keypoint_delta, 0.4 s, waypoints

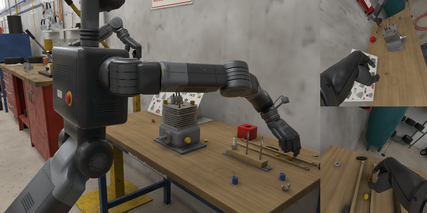R 502 430 972, 24 97 10, 38 0 -93, 15, tips 15 26 124, 15 69 125, 6 43 74, -10 41 66, -21 40 59. L -144 120 1462, 0 100 0, -92 0 40, 14, tips 16 -27 124, 15 -68 125, 6 -44 74, -10 -41 66, -22 -39 60. Base. Camera 1233, 0 24 97, 100 1 0

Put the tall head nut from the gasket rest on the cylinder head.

R498521504498500504501500495t500500500i500500500m500500500l500500500 L500500500504501499496501502t500500500i500500500m500501499r500500500l500500500 B500500500
